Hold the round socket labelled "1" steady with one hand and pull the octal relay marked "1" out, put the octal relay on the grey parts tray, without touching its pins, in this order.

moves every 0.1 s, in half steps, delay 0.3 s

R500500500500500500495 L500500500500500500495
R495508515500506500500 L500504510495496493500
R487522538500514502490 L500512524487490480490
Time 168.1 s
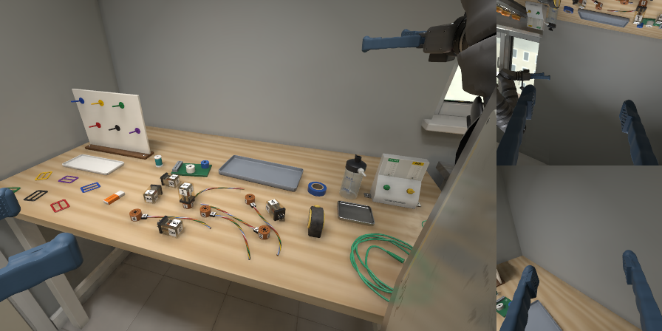C530 R586501420456507589588487545124e556439346 L451541294552507585414506551124e449594187

R477534563497522504500 L500518538479486468500
R471544576495526503494 L498522546476484463495
R464552581495530505500 L498522546474482463500
R460556582493532505495e389564522 L500522547474482463494e511514530
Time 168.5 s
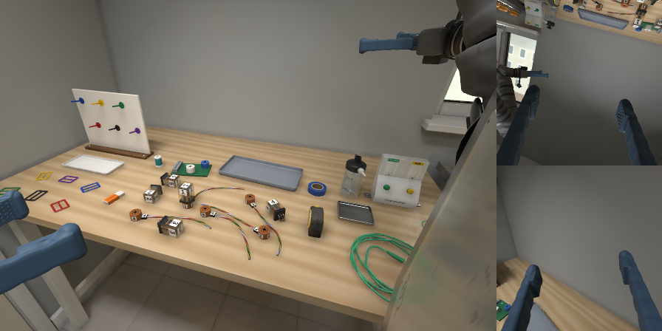C530 R584503424460507591590488541114e554440347 L450542297549507587413514548114e450594188

R456560580491532503500 L500522547474480463500
R453560575489532502495 L500524547474480463495
R448564570486532502500 L498524548472480465500
R441566563483532503495 L498526546472480465495
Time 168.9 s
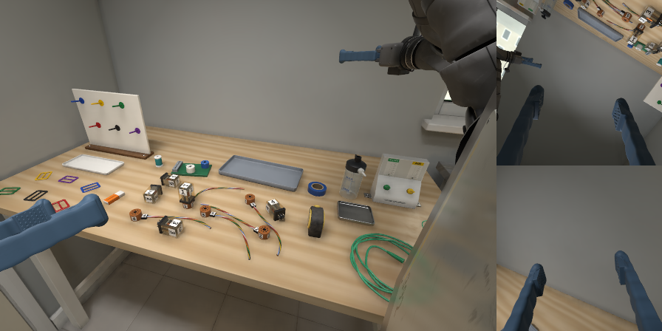C530 R578512438475509596596492526103e540448351 L450546305543510590415539536103e451596192

R434568556479532503500 L498526546471482467500
R430570545475532502495 L500526547469480466495
R425570536473530502500 L500526547469480466500e492500549
R423568525469526501495 L500526547469480466495e491498553
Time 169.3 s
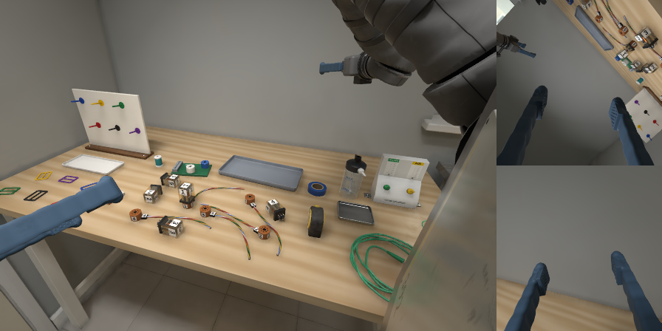C530 R569522450492516598599494509093e519461350 L450550313535517592423561518093e452598198

R422566517467524501500 L500526547469480468500e489496555
R421562509467522501494 L500526547469480468495
R421560501465520500500 L501526545467480470500
R422556495465518502495 L501526545467478470495
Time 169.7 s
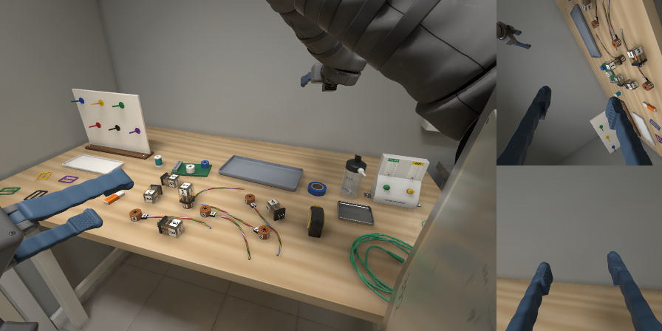C530 R557534456508532595600496493083e504472341 L450555321529527592437577498083e451598206

R423554489465516504500 L501528545467478470500
R423552487463514504495 L502528545467478470495e467472549
R422550483463512504500 L502528547466478472500e453462541
R420546478462510506495 L502526545468478472494e441450535
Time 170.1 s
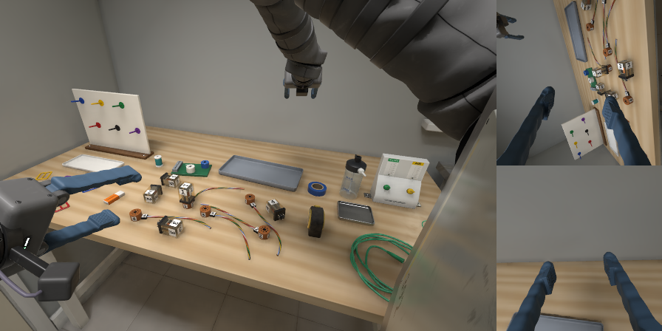C530 R543544456518550585598494483072e502470335 L450559329524539589453585475073e447596215

R422546472462508506500 L501528545468476472500e440446532
R424544471462508508495e544478540 L501528545468474472495e443442535
R424542469462508508500e519502532 L501528545468474472500e449442540
R424542467460508509496e498520524 L501526545470474473496e454440543
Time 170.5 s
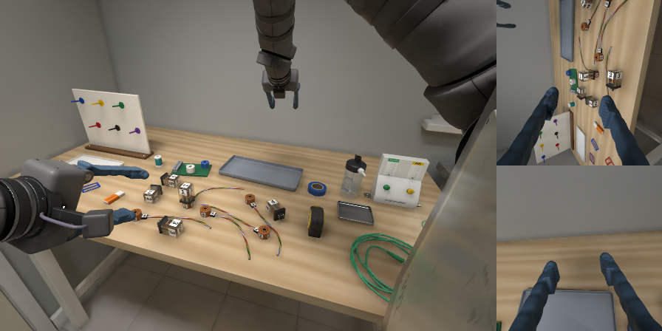C530 R530553453522566571597492477062e510462338 L451564337521552583473585454062e441590223

R423544463460506509500e486530522 L502526547470472473500e458440544
R422542460462504510500e486532522 L502526547472470473500e464440547
R422540460461502512500e488534524 L502528547472470473500e470442548
R424538459461502512500e489536527 L502528545474468475500e474442548
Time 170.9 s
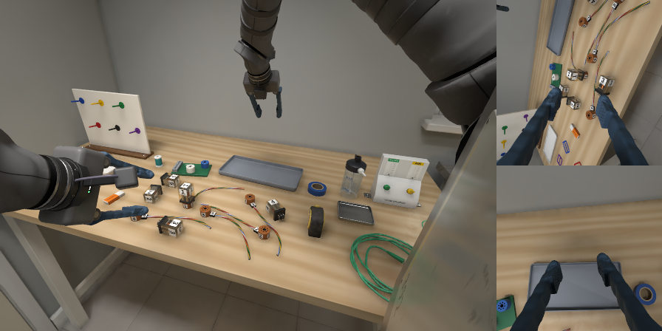C530 R517560448523581554596490474053e514461343 L451569345519563575495577437053e432580229

R426536459461502512500e491538529 L502528545476466476500e479442549
R428534457463504512500e493540531 L502526547476464476500e483444550
R430532458463504512500e492542533 L502526547478464476500e487446551
R430532456463502514500e489548531 L502524547478464476500e491446551
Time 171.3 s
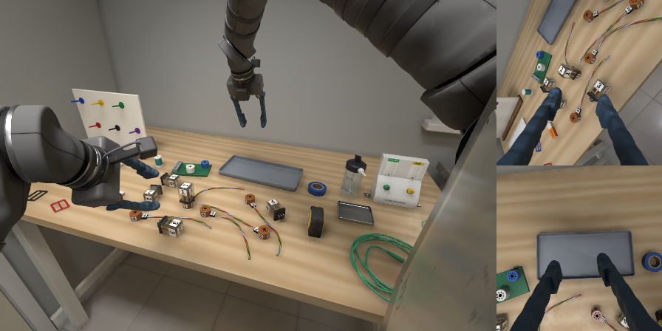C530 R504567441519592534596490475053e511467347 L451574353516572567519565426053e426570237

R430530456463502514500e487554528 L502526545479462478500e496446550
R431528454463502514500e485558528 L502526545479462478500e501452551
R433528454463502514500e487562528 L502526545481460479500e507458552
R435528454465502516500e487566528 L501524545481460479500e514464551
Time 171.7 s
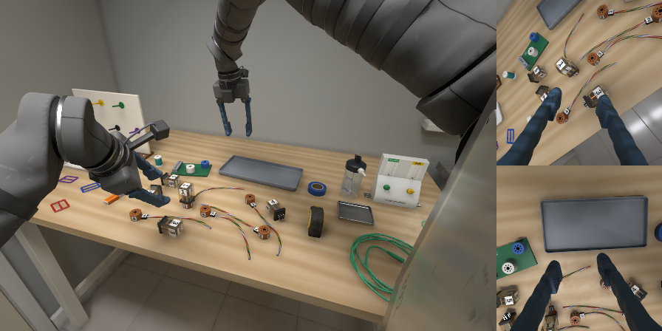C530 R492572433513598513596491475053e509474352 L451578361513579560544550425053e423561246

R437526453465502516500e491568529 L503524543483460479500e518466552
R437526453465502516500e493572529 L503524543483460479500e520466552
R437526451463502516500e497576532 L503524543483458481500
R437526451463502516500e503580533 L501526541483458481500
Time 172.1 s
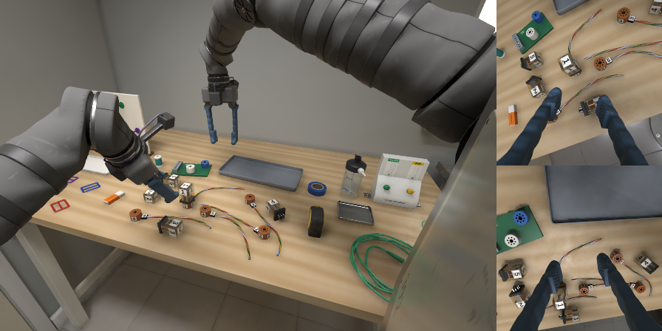C530 R480577425505600492597493475053e507485356 L452583369511584554566534433053e424553255

R439524451465502516500e506582534 L501526541483458479500
R441524451465502516500e514586537 L503526539483460479500
R443524452465502514500e520588538 L503526539483460479500
R449522455467502515500e531592542 L504526537483460479500
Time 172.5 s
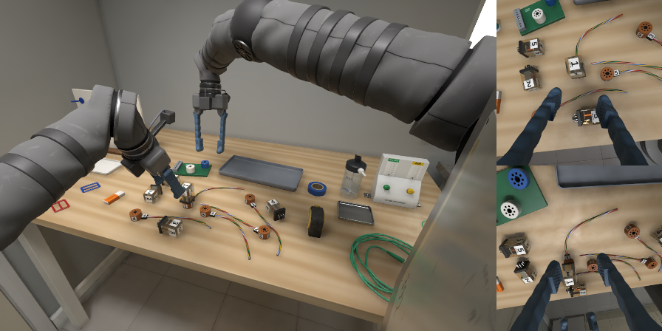C530 R470581417496596471597496475053e506498361 L452587376509588547584519449053e429548264

R461516465474502512500 L503520529489468484500
R479510478 L503512517493480491500
L501504506
hold
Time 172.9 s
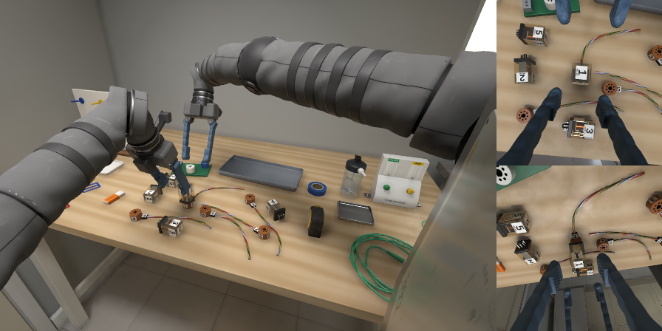C530 R460585409489587453597499475053e508512367 L452591383510591540595503469053e437547274

hold
hold
R500508488500502500500 L502520500500504500500
R500518476500504500500e459478456 L506540503500506500500
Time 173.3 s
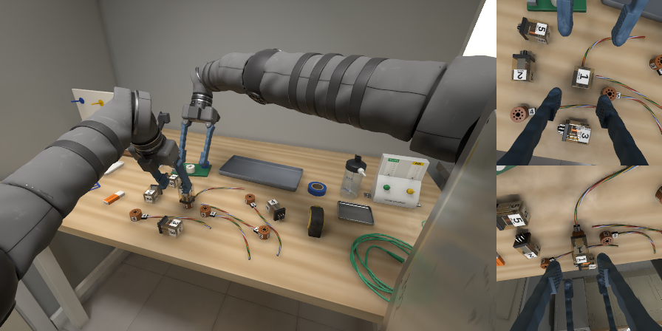C530 R458586407487585449597500475053e511517370 L453592384510591539597500475053e440547276

R499524469500504500500e455484454 L508566514
R498526475 L512580526e535522518
R497528481 L513584533e542514525
R495532481 L511578532e544510528
